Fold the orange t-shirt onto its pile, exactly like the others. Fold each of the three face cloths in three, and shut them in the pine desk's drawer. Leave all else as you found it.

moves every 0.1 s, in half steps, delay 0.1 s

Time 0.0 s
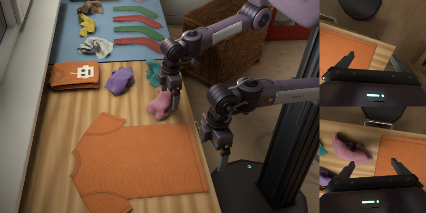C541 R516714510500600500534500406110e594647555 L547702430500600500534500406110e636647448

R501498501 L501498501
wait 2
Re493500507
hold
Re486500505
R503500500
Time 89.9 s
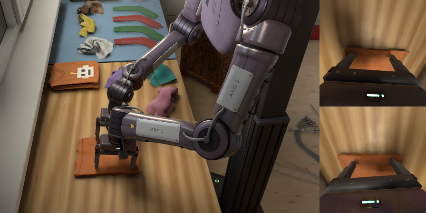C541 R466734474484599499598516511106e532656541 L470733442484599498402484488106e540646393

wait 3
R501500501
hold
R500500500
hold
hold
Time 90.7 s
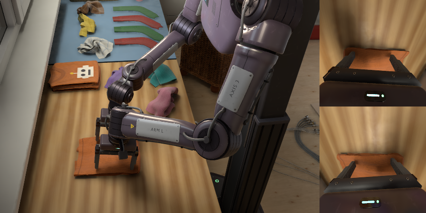C541 R466734474484599499598516511106e532656541 L470733442484599498402484488106e540646393

R503484503499500501497 L501484501500502500497
R504472502497498500494 L504472502500502500494
R506474503 L507472502
R507480502 L507480502
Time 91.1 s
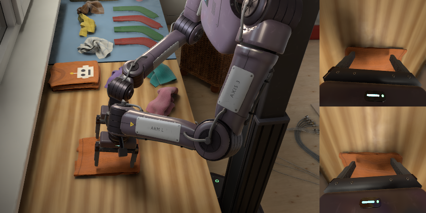C541 R467730474484599497598516512106e533656542 L471730442484599498402484489103e541646393

R514490503 L513490502499500501491
R523496504499500501481 L523496504499500501481
R537498507 L535500505
R545498507500500503486 L542500507500500503491
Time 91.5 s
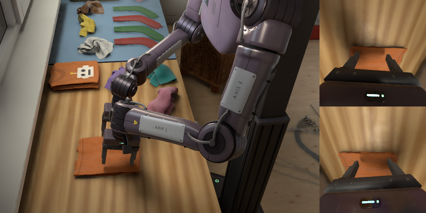C541 R470728474484599497598517512081e535656544 L474728442484599498402483489081e543646392

R549502509 L545502507
R546502509500500503490 L544502506499500501491
R537502507 L532502505
R524502505 L523504504501500501500
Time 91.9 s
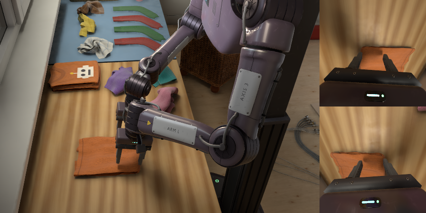C541 R480729476482598497598519512062e539656551 L483728444482598497402482489063e549646388

R511504503 L511506503501500501500
R506506500 L504508502
R500510500 L500510500
R500514500 L500514500
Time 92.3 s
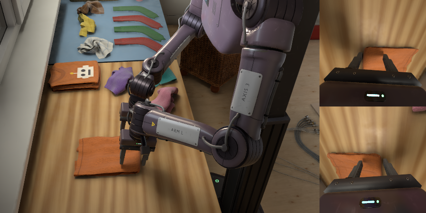C541 R482730476482598497598518512062e539656552 L485730444482598498402481489063e550645387

R500518500 L500520500
R499522501 L499522501
R497524500 L497522500
R497524500 L497522500
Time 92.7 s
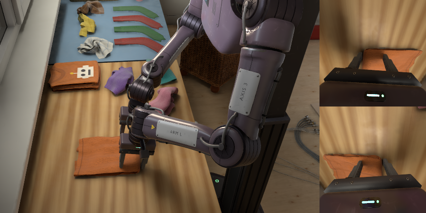C541 R482735477482598497598518512062e538656552 L485735444482598498402482489063e549645387

R499514501 L499514501
hold
hold
hold
R504500502500500503495 L504500502499500501494
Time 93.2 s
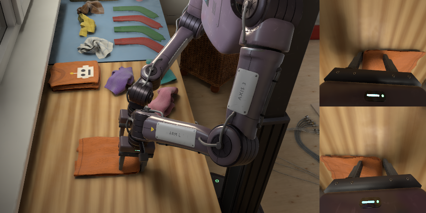C541 R481737476482598497598519512062e537656551 L484737444482598498402481489063e548646388

R507500502500500506490 L507500502498498504490
R508500500500500506500 L507498502500498506500
R508498500498500504485 L510498502500500506484
R507498502500500506500 L508498500500500506500
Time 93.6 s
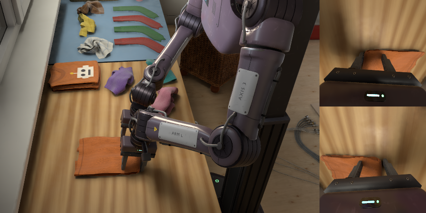C541 R483737476478598497597522512055e537655553 L485737444479598497403479488047e549645386

R507500502498500507493 L507498502498500507495
R507500502498500507500 L506498503498500507500
R508500503498500507495 L507500502498500507495
R507498502498500510500 L507500502498502510500
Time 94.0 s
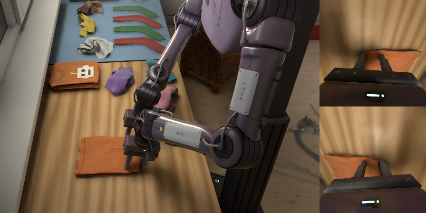C541 R484737477474596496596527511036e535654556 L487737444474596496404474488037e549644384

R506498500498500510495 L507498502498502510495
R507500502498500510500 L507500502498500510500
R508500500498500513500 L507500502498500513500
R506500503
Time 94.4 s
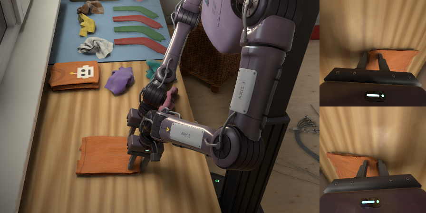C541 R485737477466594495593534511031e532653559 L488737444467594495406466489032e549642382

L504498502500500503500
hold
hold
L501500499
hold
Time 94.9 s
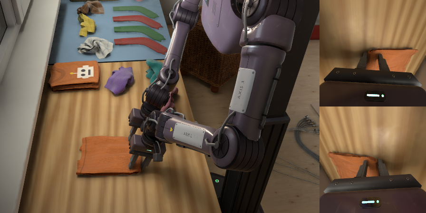C541 R485737477464593495592536511031e530652560 L488737445464593495407464490032e548641381

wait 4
L501500501
hold
hold
hold
R500500500502500493500 L500500500500500492500
R499500499503500483500 L500502500502500484500
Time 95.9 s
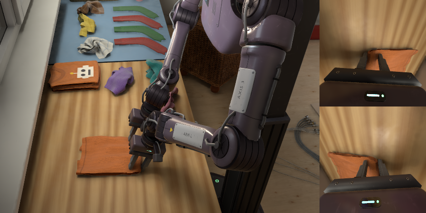C541 R485737477464593495593536511031e530652560 L488737444464593495407464490032e548641381

R500500500503500480500 L500502500503500480500
R501500501502500482500 L501500501503498483500
R504500502500500489500 L504500502502498490500
R507500502 L507500502
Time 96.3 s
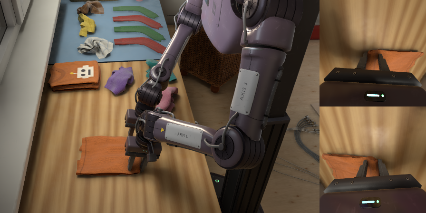C541 R485738477476597497596524512031e536654555 L488738444476597497404476488032e550644384

R510500502 L510500502
R513500502 L513498502
R517500503 L518498502
R521500505501498499500 L523500504
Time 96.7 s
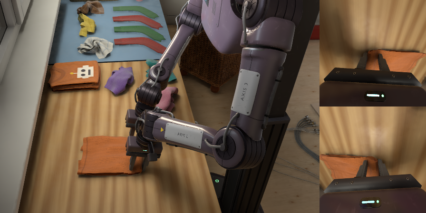C541 R487738477478597496597522512031e537655555 L489738444478597497403477488032e551644384

R527500505 L525500506500498500500
R530500505 L530500505
R532500505 L535500505
R535500505 L538500505
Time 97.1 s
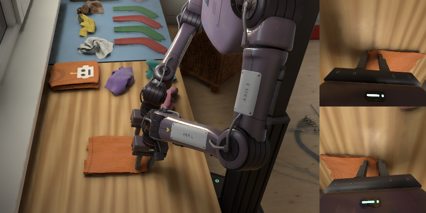C541 R492738478479598497597522512031e538654558 L496738445478597497403478487032e554643382

R539500507 L539500507
R542500507 L542498507
R545500507 L548498507501498499500
R548500507500498500500 L551500507
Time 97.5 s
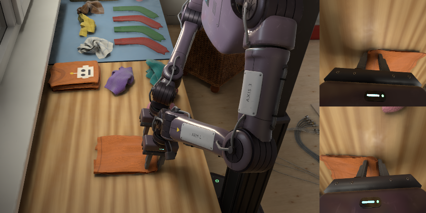C541 R500738479479598497597522513031e539653561 L503738446478597497403478487032e556642380

R549500509 L554500507
R554500507 L556500510
R558500509 L559500510
R555500509 L556500510
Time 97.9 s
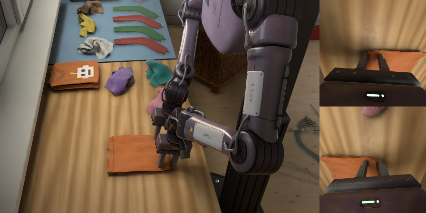C541 R512738481478598497597522513031e538651566 L516738448478598497403478486032e558640377

R535500505 L537500507
hold
hold
hold
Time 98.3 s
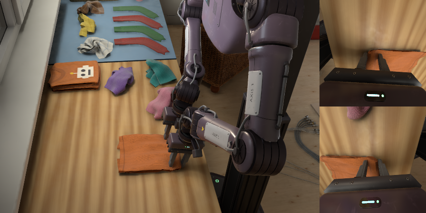C541 R518738482478598497597522513031e537651566 L523738449478598497403478486032e559640377

hold
hold
R503484500501498499503 L503484500499500499503
R503470500502498496505 L503470500500500497504
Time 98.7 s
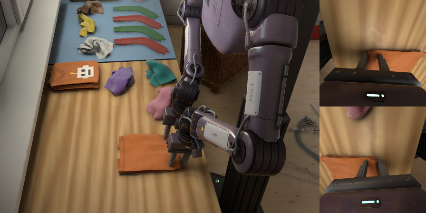C541 R518737481479598497597521514031e537651566 L523737449479598497403478486032e559640377

R501466501500500494500 L501468501500500494500
R501470501500500494503 L501470501500498494500
R501476501502500496500 L501474501500498494500e518502502
R500482500502500496500 L500480500502500493503e517504506
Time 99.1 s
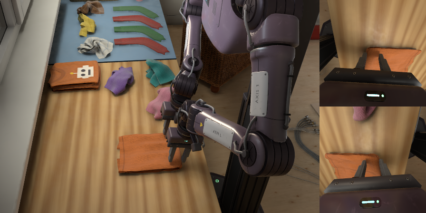C541 R518730481483598497597518514038e540650568 L523731449482598497403482485036e562639376

R493486498500500492500 L491486503503500492500e525514518
R486490500500500489500 L486492500502500490500
R476492501502500487500 L476494495500500489500
R463492502503500489503 L466492490500500486503
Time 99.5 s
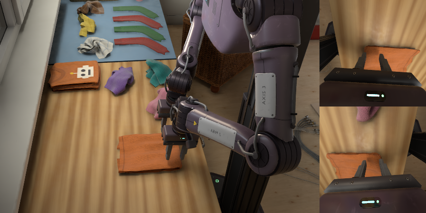C541 R516728481490599498598511515038e547651567 L520728449489599498402489485039e567642379

R453494503503500489500 L458492490500500486500
R446496501502500487505 L451494489502500487500
R445496500502500487500 L447496490502500487500
R449496498503500489500 L451496491502500487500
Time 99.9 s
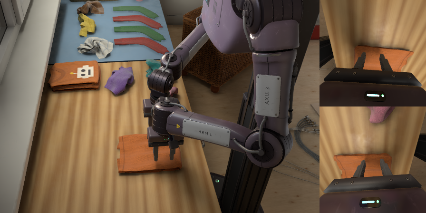C541 R505727481499600500599501515043e556654555 L510727446499600500401499485042e570650393

R469496499 L469498496
R490498501
R501498501e487502498
Re482502495
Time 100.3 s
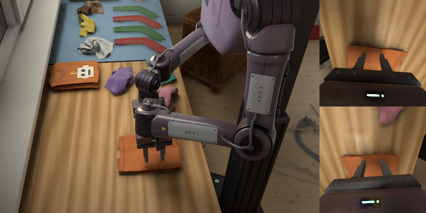C541 R499726481503600501599496515043e556656547 L504726446504600501401504485042e565654402

Re480502494
R500500500499500499500e476502492 L500498500
Re476502492
Re476502492
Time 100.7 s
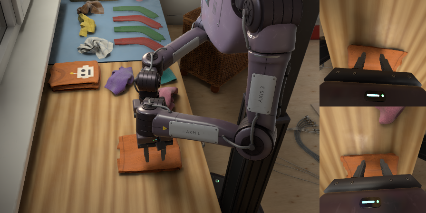C541 R499726481503600501599497515043e552656547 L504726446503600501401503485042e565654402

Re473504495
Re470502495
R493500501500500497500 L493500498500500497503
R477498499502500493500 L472496499500500494500e481514550
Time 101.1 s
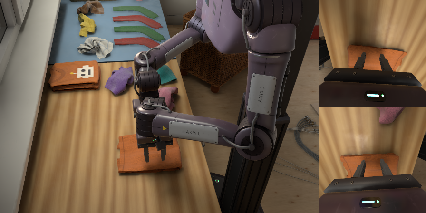C541 R499726481503600501599496515043e546657546 L504726446504600501401504485042e565654402

R466498496502500490500 L459496497502500493500e501522609
R459500494502500490500e474502437 L462500495500500489500e498518623
R458500496503500489500 L468504492500500486500e470506594
R452500493502500487500 L456502492502500487500e447498558
